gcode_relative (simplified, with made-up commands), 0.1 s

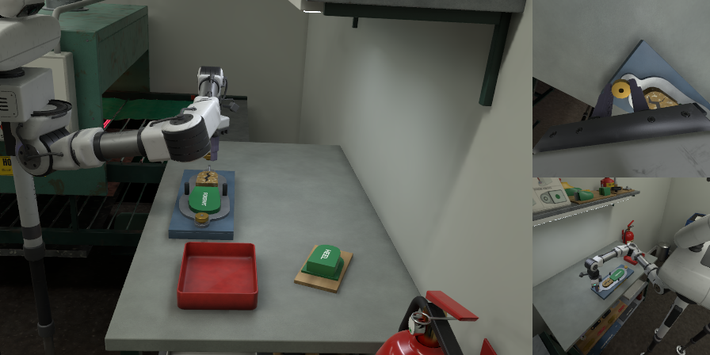R 610 257 76, -1 -1 -100, 77 -63 0, 29. Base. Camera 686 -1203 607, 6 92 -38, 100 -4 5

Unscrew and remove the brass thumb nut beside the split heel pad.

G91 G1 X-2.6 Y15.2 Z-2.3 A0.0 B0.0 C0.0 S14.9
